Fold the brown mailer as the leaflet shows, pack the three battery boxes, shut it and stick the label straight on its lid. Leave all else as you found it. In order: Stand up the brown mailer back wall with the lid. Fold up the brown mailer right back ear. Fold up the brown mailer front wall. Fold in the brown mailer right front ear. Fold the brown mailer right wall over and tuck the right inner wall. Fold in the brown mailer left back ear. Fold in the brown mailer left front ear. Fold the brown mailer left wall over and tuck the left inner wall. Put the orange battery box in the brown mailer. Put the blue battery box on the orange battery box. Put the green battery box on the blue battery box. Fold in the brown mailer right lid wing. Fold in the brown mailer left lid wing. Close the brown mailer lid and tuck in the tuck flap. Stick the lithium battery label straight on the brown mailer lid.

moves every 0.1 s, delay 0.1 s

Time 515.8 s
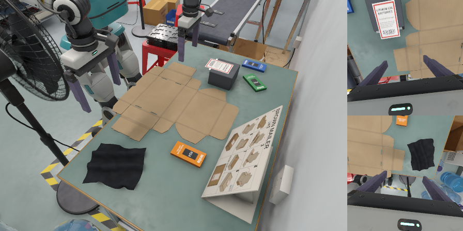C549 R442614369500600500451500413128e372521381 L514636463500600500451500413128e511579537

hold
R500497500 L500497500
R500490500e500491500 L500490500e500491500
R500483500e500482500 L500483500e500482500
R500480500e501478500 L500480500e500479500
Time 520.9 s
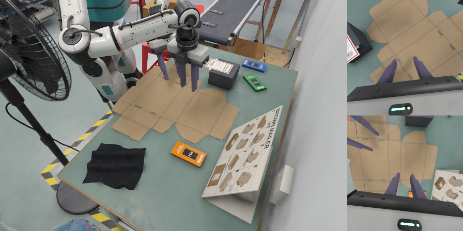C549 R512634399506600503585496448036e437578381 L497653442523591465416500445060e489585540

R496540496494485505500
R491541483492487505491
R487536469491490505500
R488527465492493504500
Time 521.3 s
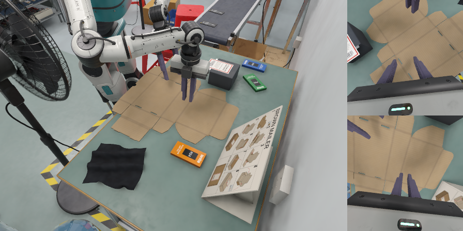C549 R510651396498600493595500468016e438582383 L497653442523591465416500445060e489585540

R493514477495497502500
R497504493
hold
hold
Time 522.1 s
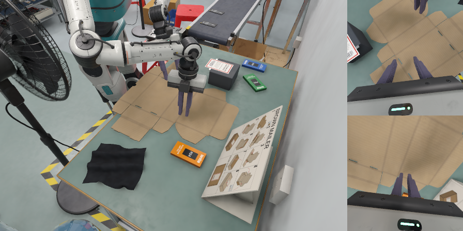C549 R507656387496599487596500472016e438577380 L497653442523591465416500445060e489585540

Re505480492
Re506480493
Re506481494
Re506483495
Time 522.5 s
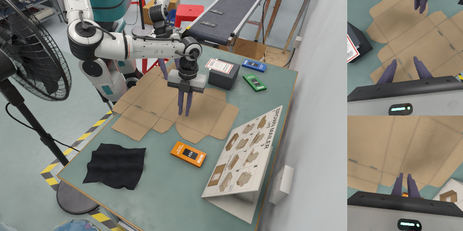C549 R507656388496599487596500471016e440569377 L497653442523591465416500445060e489585540

Re506484496
Re506482496
Re506483497
Re506485498
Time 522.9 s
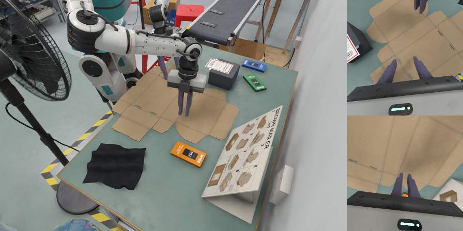C549 R507656387496599487596500471016e443562376 L497653442523591465416500445060e489585540

Re507486499
Re507484499
Re509484500
Re507484500
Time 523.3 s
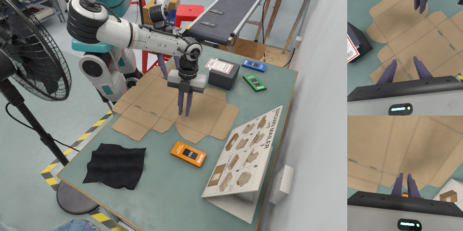C549 R507656387496599487596500471016e447555376 L497653442523591465416500445060e489585540

Re508485501
Re510483502
Re511484503
Re507487502
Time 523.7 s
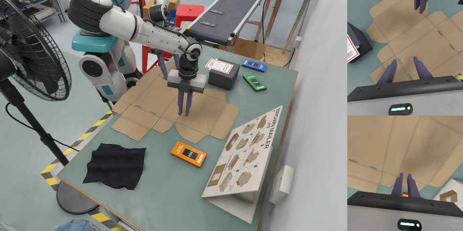C549 R507656387496599487596500471016e451548376 L497653442523591465416500445060e489585540

hold
hold
hold
hold
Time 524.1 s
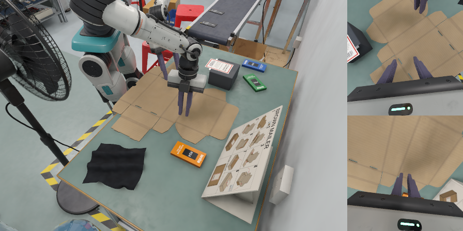C549 R507656388496599487596500471016e451547377 L497653442523591465416500445060e489585540

B500500496
B500500483
B500500465
R499500499 L499500499 B500500450
B500500443
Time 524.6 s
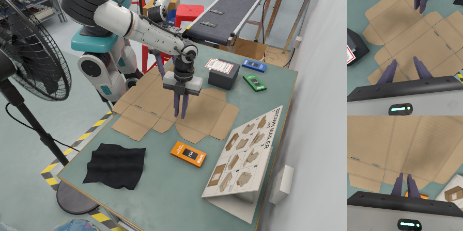C549 R498656381495599487594500465016e439547374 L492653436521591463413500451060e492585533

R499500499 B500500445
R500500500 L500500500 B500500455
B500500472
R501500501
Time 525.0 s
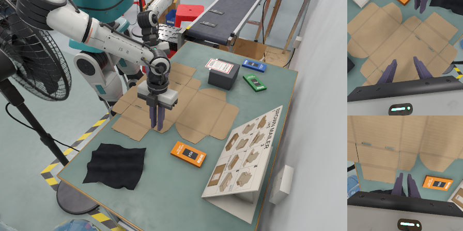C549 R478656369493599488587500451016e420547371 L480653424515591461406500465060e494585521

R502500501 L501500501
L501500501
R500500500
hold
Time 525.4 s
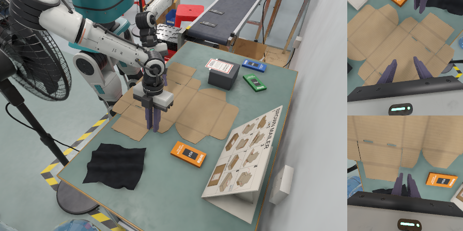C549 R478656369493599488587500451016e421547371 L480653424515591461406500465060e494585522

hold
hold
R500511500 L500517500
R501519500 L501531501
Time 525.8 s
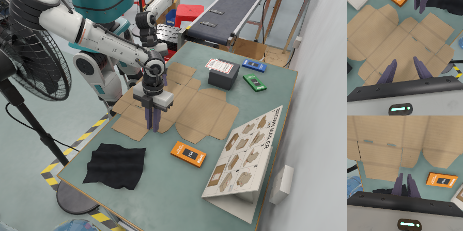C549 R478658369493599488587500450016e421548371 L480656424515591461406500465060e493586521

R501515501 L501527501
L500515500
R500500500 L499510500
L500508500
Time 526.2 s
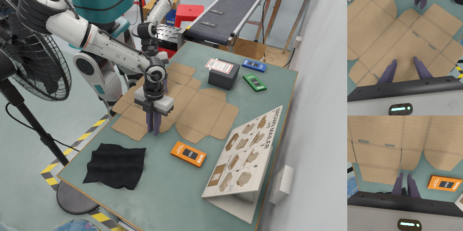C549 R478662369493599488587500450016e423549372 L480664424515591461406500466060e491589522

L501507500
L501507500500499500500
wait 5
R501501499
hold
hold
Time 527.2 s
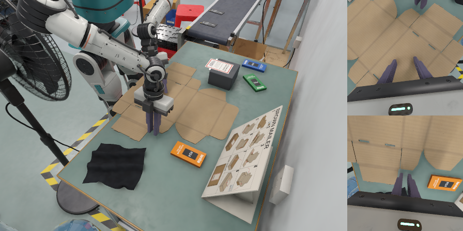C549 R478662369493599488587500450016e423550372 L480664424515590460406500465060e491590522

hold
R501508499501495501500
R502515500502491503500
R504512504501493503500
R506504507
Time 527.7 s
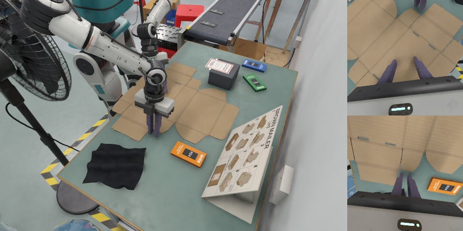C549 R478666369491599489591503458016e427552373 L480664424515590460406500465060e491590522

R504500507
R502499503499500500500
R501498502497500497500 L500507500
R501497503495500494500
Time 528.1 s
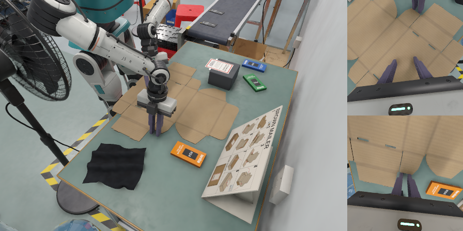C549 R479665370491599486591503458016e427551373 L480664424515590460406500465060e491590522

R501497503493500490500
R502497503492500487500e479502495
R502497503493502487500
R502498504496504490500
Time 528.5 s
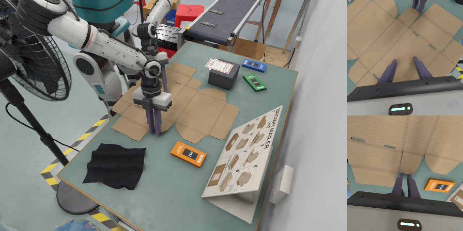C549 R479664371506596474589483458016e419551371 L480664424515590460406500465060e491590522

R501498504500508494500
R501498504503511498500
R501498504508509503500
R501499504514504507500
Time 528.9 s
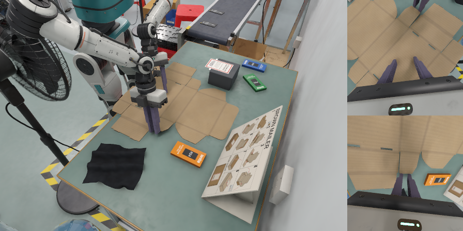C549 R479663371508596472582477448016e418551371 L480664424515590460406500465060e491590522

R502499504518500508500
R503498505517498507500
R503498505511498503500
hold
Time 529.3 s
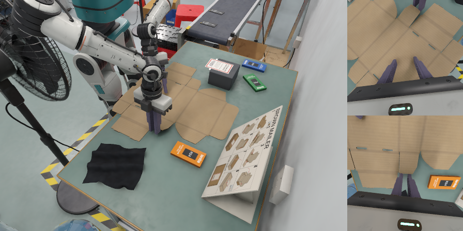C549 R479662371497600494584499445016e420551371 L480664424515590460406500465060e491590522

hold
hold
Re503496500
Re508492501
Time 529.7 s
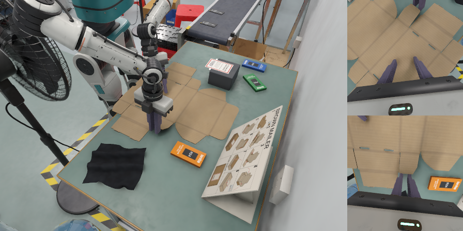C549 R479662371497600495584500445016e421551371 L480664424515590460406500465060e491590522

Re510489501
Re510488501
Re512487502
Re513486503
